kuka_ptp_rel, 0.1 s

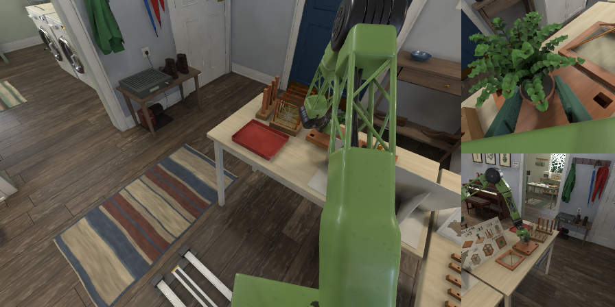R joints 0 52 107 73 -47 158, 946 -166 851, 44 -69 -57, -85 -52 -3, 56. Torso joints 635. Base. Camera 19 209 1556, 68 13 -73, 18 -98 0

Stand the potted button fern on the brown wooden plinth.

GRIP(45.4)
